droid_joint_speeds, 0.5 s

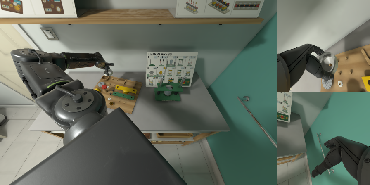R joints 133 57 -119 114 -97 67 -122, 520 -228 406, 0 0 -100, 100 0 0, 81, tips 13 -10 103, 18 89 104, 3 90 105, -11 90 102, -24 88 86. L joints 79 106 -107 91 54 -40 66, 322 688 153, 0 1 -100, -55 -84 -1, 68, tips 13 0 104, 20 -80 106, 6 -80 105, -8 -34 48, -18 -34 44. Torso joints 818. Base. Head 48 52. Camera 102 57 661, 41 46 -79, 74 -67 0

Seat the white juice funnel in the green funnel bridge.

[0.00, 0.00, 0.00, 0.00, 0.00, 0.00, 0.00, 0.00, 0.000, 0.000, 0.000, 0.000, 0.000, 0.000, 0.000, 0.000, 0.000, 0.000, 0.000, 0.000, 0.000, 0.000, 0.000, -0.01, 0.09, 0.14, 0.76, -0.28, -0.35, 0.23, 0.35, 0.000, 0.000, 0.000, 0.000, 0.000, 0.000, 0.000, 0.000, 0.000, 0.000, 0.000, 0.000, 0.000, 0.000, 0.000, -0.002, 0.000, 0.000, 0.000, 0.00, 0.00]
